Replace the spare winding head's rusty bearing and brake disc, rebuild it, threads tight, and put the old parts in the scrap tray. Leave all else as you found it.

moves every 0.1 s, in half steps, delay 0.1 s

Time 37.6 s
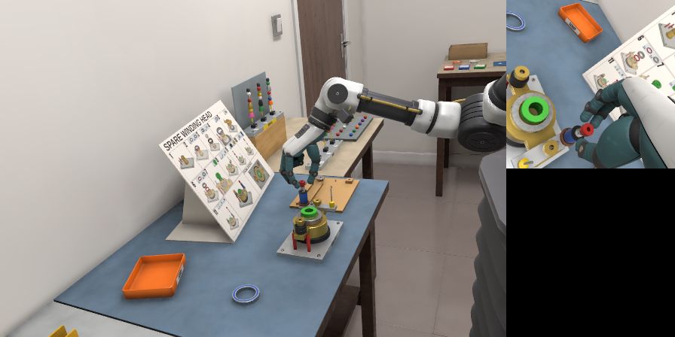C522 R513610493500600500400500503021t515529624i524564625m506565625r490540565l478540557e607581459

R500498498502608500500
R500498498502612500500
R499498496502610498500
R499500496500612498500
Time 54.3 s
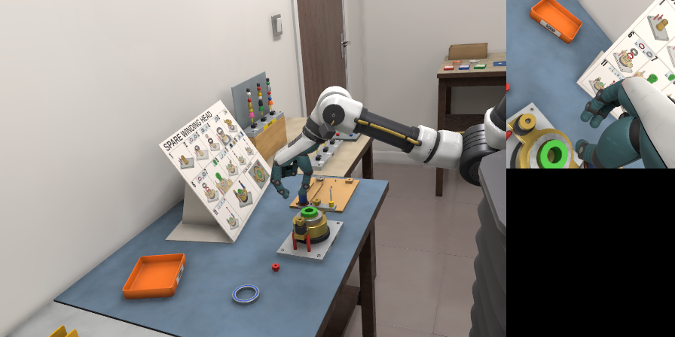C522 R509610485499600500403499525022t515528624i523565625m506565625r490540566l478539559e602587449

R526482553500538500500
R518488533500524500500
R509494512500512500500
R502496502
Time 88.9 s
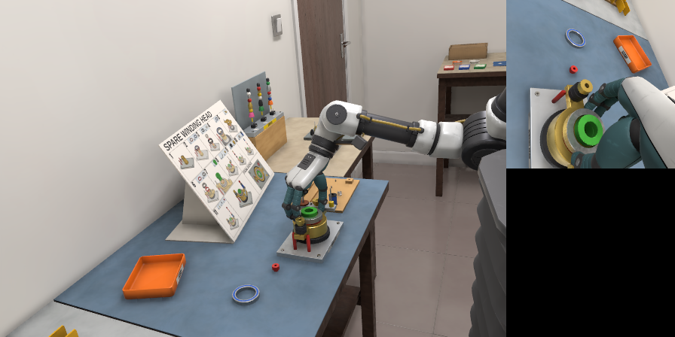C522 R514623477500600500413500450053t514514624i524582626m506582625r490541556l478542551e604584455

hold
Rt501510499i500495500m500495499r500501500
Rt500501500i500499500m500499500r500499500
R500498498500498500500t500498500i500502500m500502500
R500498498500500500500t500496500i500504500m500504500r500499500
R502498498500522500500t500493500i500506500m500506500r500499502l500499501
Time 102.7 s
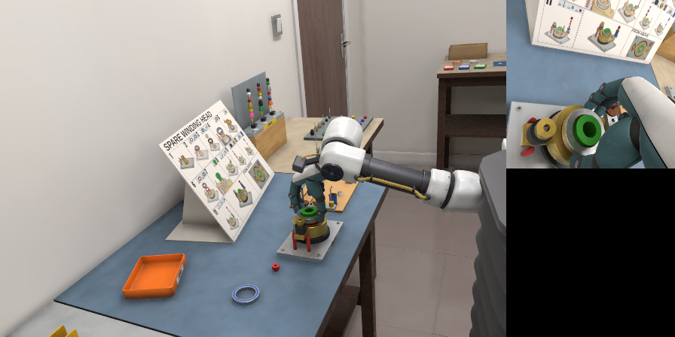C522 R514623476500600499462501592058t515511624i524584626m506583625r490540566l479539559e590594416

R498496498502544500500t501516498i499491499m500491498r500500497l500500497
R500496498502488498500t501517498m500490498
R502496498500436498500t502518498i499491500m500490498r500500497l501500497
R502496498500402500500r500500497
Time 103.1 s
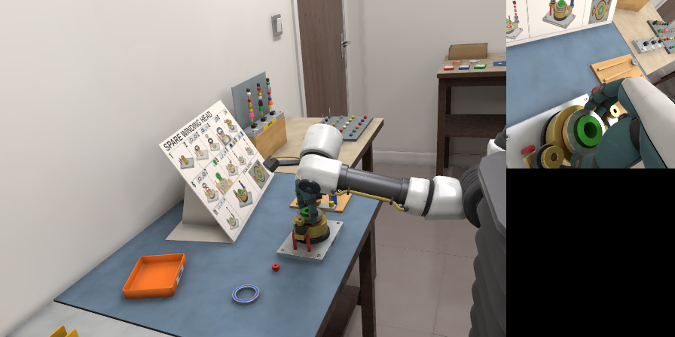C522 R514623476500600500479500598054t514513624i523581625m506581625r491540563l479539557e590594416

R502496500500388502500l501501498
R502496498500390502500r499500497l500500498
R502496498500392500500
R500496498500392500500r500501497l500500498
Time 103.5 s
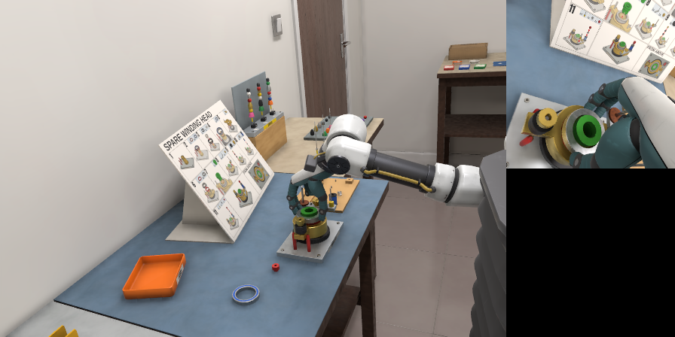C522 R514623477500600500417500556053t515513624i524581626m506581625r490540560l479540554e605594431

R500496498500392500500
R502496498498394500500
R502496498498392500500r499501499l500501499
R500496498498406500500
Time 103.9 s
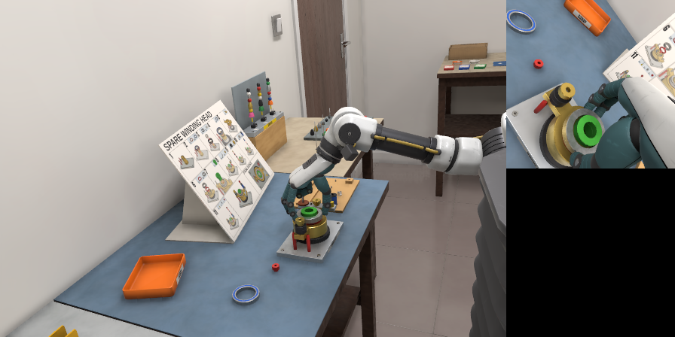C522 R514623477501600501402501482053t515513624i524581626m506581625r491541557l479540552e607586451

R500492498498446500500
Rr500501499l500501499
R502490498
R502490498500500500500
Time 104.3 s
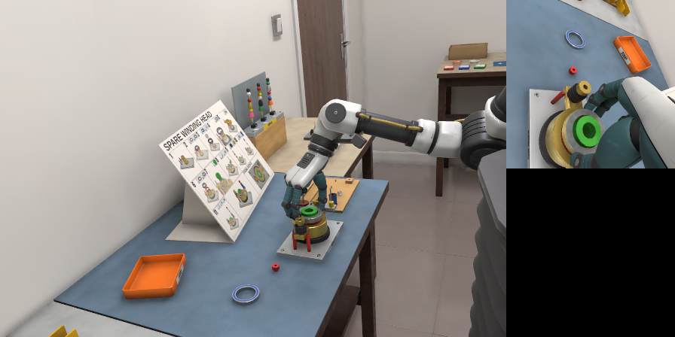C522 R514623477500600500413500451053t515513624i524581626m506581625r490542556l478541551e604584455

hold
hold
hold
R500482498
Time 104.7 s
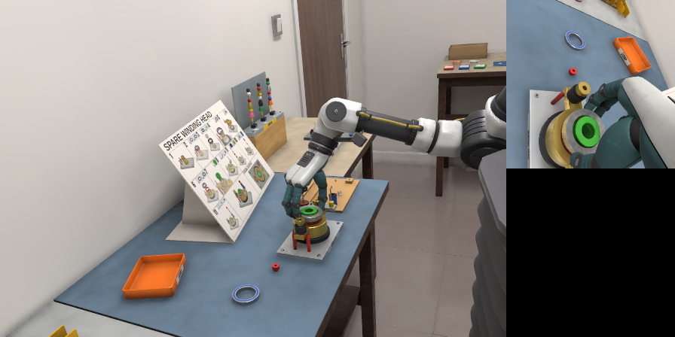C522 R514622477500600500413500451053t515513624i524581626m506581625r490542556l478542551e604584455

R500464498
R493446495
R480442492500502500500
R452468486500506500500
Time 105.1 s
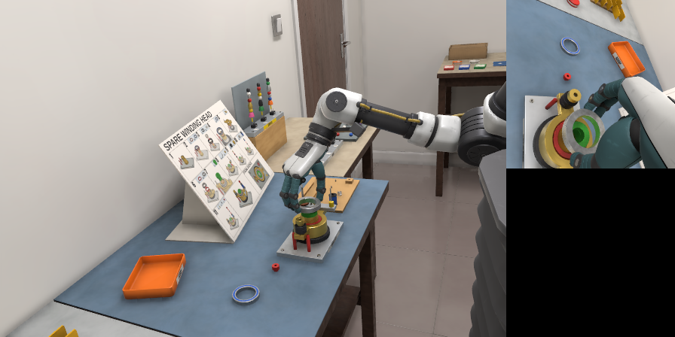C522 R512613476500600500413500451053t515513624i524581626m506581625r490542556l478542551e602582457

R426500480500510500500
R406524476500512500500
R396534474500514500500
R395540472500514500500
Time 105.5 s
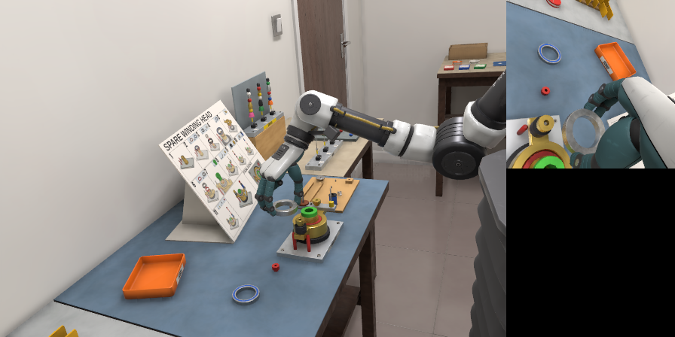C522 R494617472500600499409500458053t515513624i524581626m506581625r490542556l478542551e582583446

R402544473502512502500
R419560477502510502500
R441574485502508502500
R472568492
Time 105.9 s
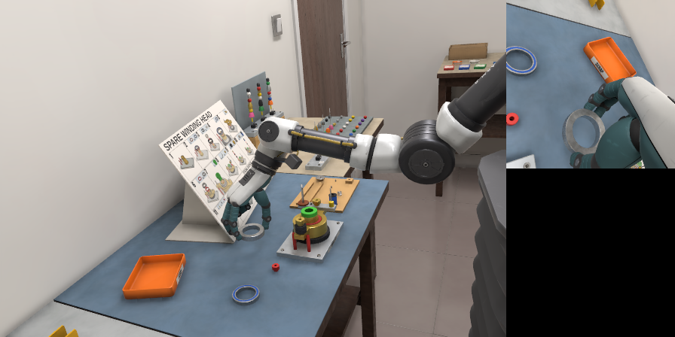C522 R477630468501600499406500465053t515513624i524581626m506581625r490542556l478542551e566577438

R491552496
R502534500
R502520498
R502508498
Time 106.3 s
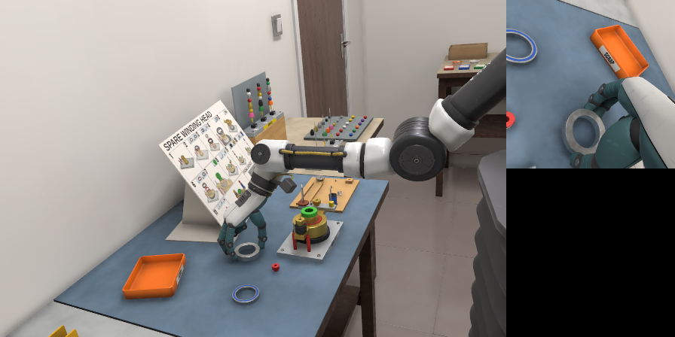C522 R475638468500600500406500466053t515513624i524581626m506581625r490542556l478542551e563576437

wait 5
R504498499
hold
hold
hold
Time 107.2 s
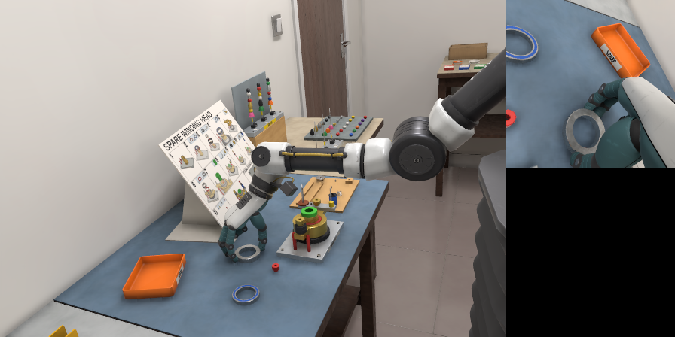C522 R476639468500600500406500466054t515512624i524581625m506581625r490542556l478542551e563576437

Rt500509499i500496499m500495499
Rt500499500i500499500m500499500
Rt500498500i500502500m500502500
Rt500496500i500504500m500504500
Rt500495500i500506500m500507500r500499502l500499501
Ri500507500m500507500r500497503l501497503
R501486496t500498500m500506500r500499506l501498505
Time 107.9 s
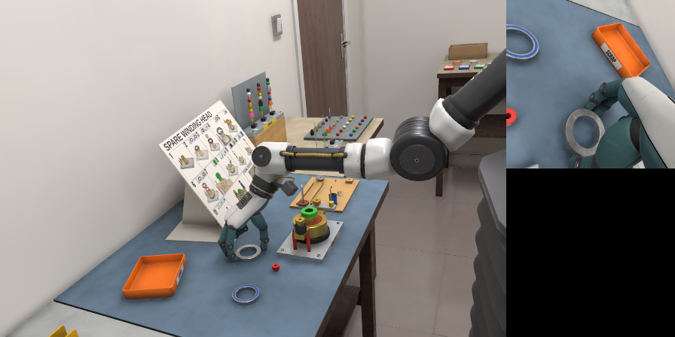C522 R476639468500600500406500466064t515507624i524586626m506585625r490541557l478541552e563576437

R501470496i500504500m500504500r500500504l500499503
R502442498500502500500i500499500m501500500r500499503l500500502
R508422500500504500500t500493500i500505500m500505500r500500502l500501503
R526414504500514500500t500490500i500507500m500508500r500500502
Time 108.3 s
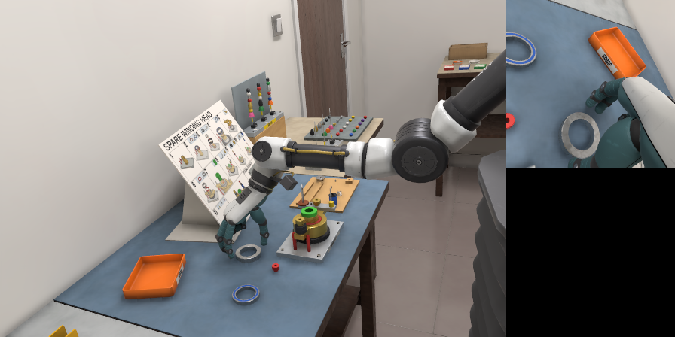C522 R476631468500600500406500466069t515506624i524590626m507589625r490540562l478539556e566578437

R547424508500528500500r500500502
R571444515500544500500r500500502l500500501
R590466519500554500500r500500502
R601480520500560500500
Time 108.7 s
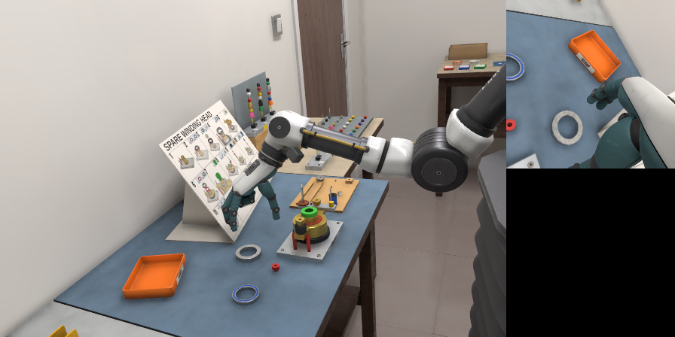C522 R487618471499600500401499489086t515496624i524597626m506597625r490540565l478540558e581587436

R601486520500562500500l501499501
R597488519500560500500
R586490517500554500500
R564492512500540500500
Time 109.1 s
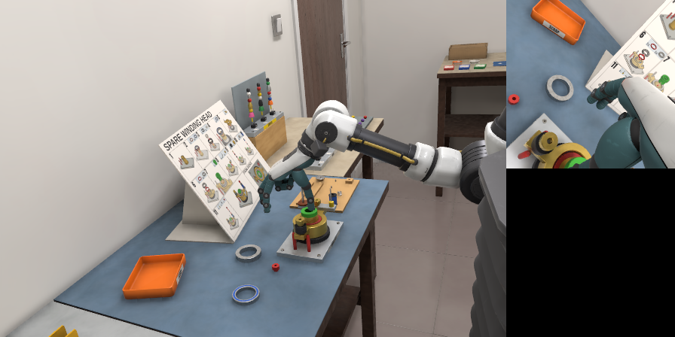C522 R507615475499600500405499531086t515496624i524597626m506597625r490540566l479539559e600593434

R541494507500524500500
R519496502500512500500
hold
hold
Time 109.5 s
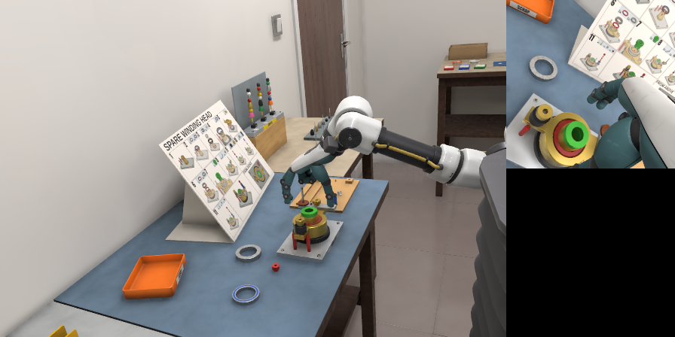C522 R515615476498600501411498546086t515496624i524597626m506597625r490540566l479539559e606594434

hold
hold
hold
R498498498
R498498498500500498500
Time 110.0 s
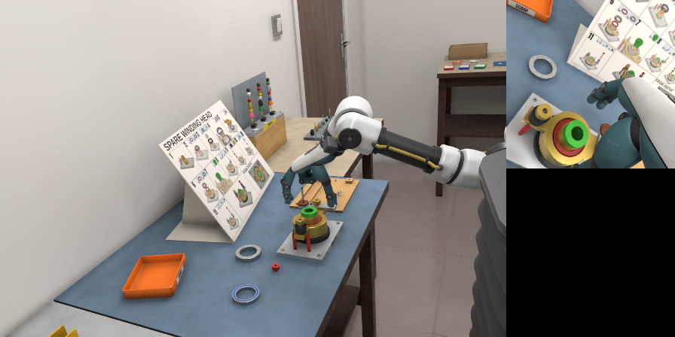C522 R515615476498600500411498546086t515496624i524597626m506597625r490540566l479539559e605594434

hold
hold
hold
R500512498
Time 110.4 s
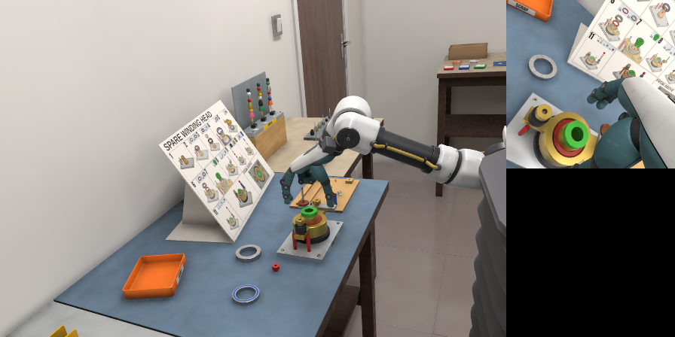C522 R514615477499600500411499546086t515496624i524597626m506597625r490540566l479539559e605593434

R500530498
R500550498
R500558498
R500550498
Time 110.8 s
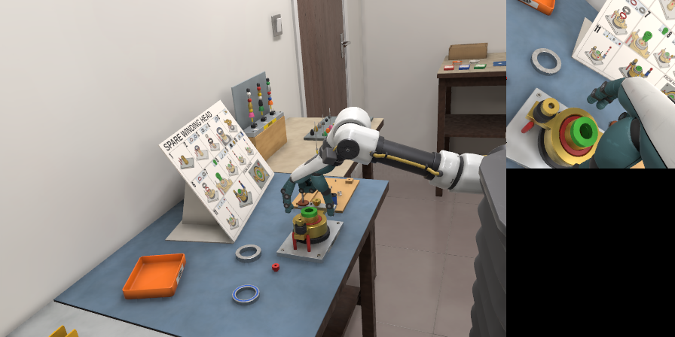C522 R514624477499600500411499546086t515496624i524597626m506597625r490540566l479539559e606594431

R500532498t500506500i500495500m500494500
R500514498t500512500i500489500m500487500
Rt500512500i500489500m500488500
Rt500504500i500501500m500499500
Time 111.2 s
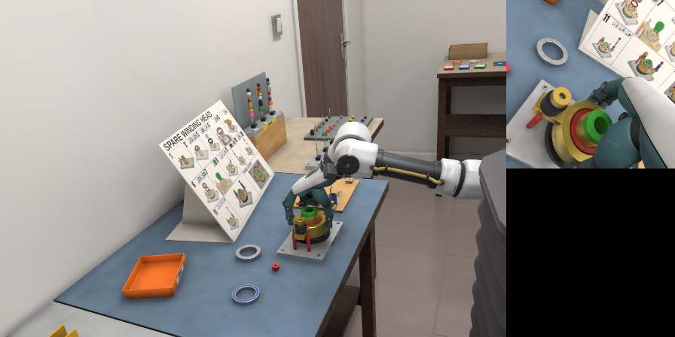C522 R514629477499600500411499546075t515502624i524591625m506591625r490540566l479539559e606595430

Rt501517501i499494501m500493500r500501499l500500499
Rt502535497i498485500m500484498r500500497l500500497
Rt503547491i498476499m499476496l501500497
Rr500500497
Rt503546490i498475498m500474495r500500497l501501498
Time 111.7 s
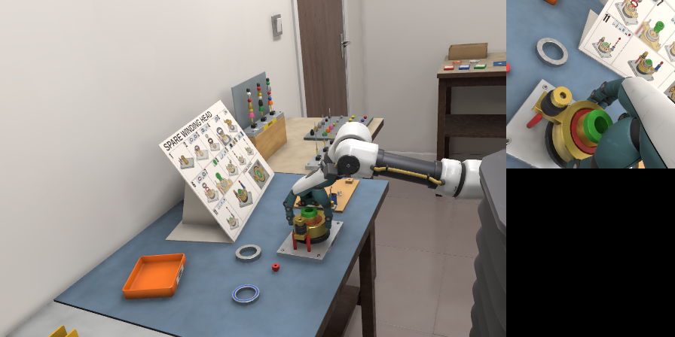C522 R514629476499600500411499546072t515505625i524591626m506592625r490540563l479539557e606595430

Rl500500498
Rr500500497l500500498
Rr500500497l500500498
hold
Rm500475496r500501498l500501498
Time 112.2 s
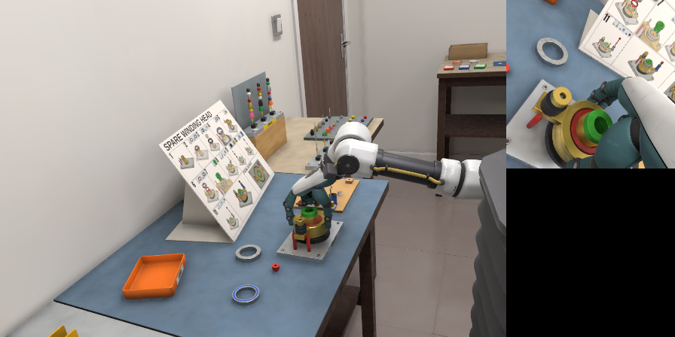C522 R514629477499600500411499546072t515505625i524591626m506591625r491540559l479540553e606595430

R500494498
R500492498
R500484498t502546490r499501499l500501499
R500474498
R500456498
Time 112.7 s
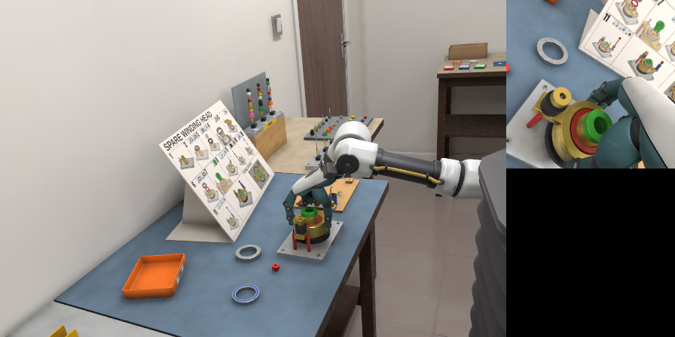C522 R514628477500600500411500546072t515505625i524591626m506591625r490541557l478541551e606595430

R500434498r500501499l500501499
R500410498
R500404498
R493414504
